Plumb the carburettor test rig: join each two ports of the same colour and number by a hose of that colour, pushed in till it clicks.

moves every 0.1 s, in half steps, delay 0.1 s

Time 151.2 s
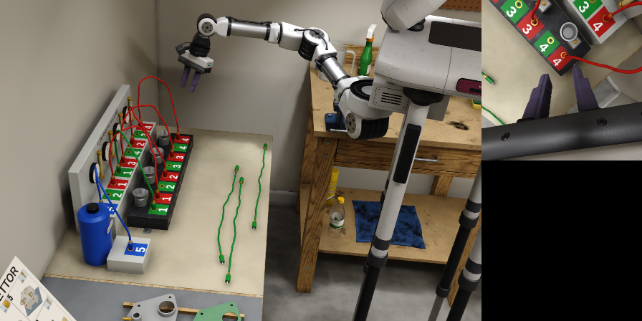C533 R471711675477597493417484553029e575662682

R576544447531488483500e522506511
R570550443531488483500e506510506
R566556439531486481500e494512502
R562558440531486481500e480500493
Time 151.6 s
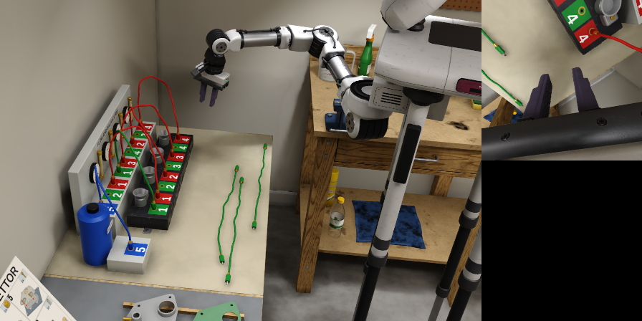C533 R485719665488599512411484543029e579664684

R558562442531488483500
R556564442531488483500
R552566444531486483500
R550570446531486483500
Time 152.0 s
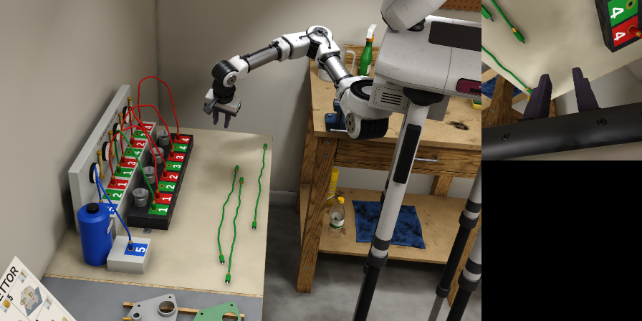C533 R498732652498594534405487530029e573663682

R548576452531488483500e424508461
R544580460531488483500e418518455
R533580479529488483500e422520453
R522578499525490485500e434526459
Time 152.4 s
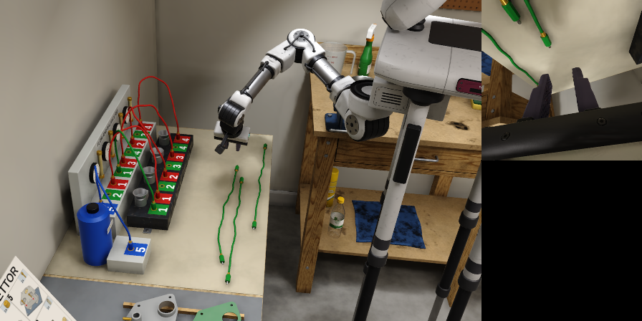C533 R509750640506581558401495516029e553666671

R513562514518494491500e461528477
R507542516508496496500e484522493
R502522510
hold
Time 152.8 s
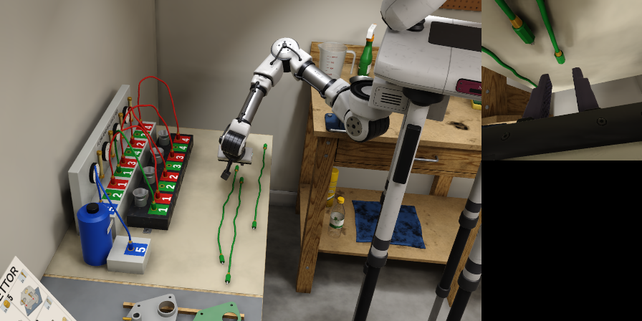C533 R512762643508573567401500512029e547670668

hold
hold
R500516510500500500497
R501534520
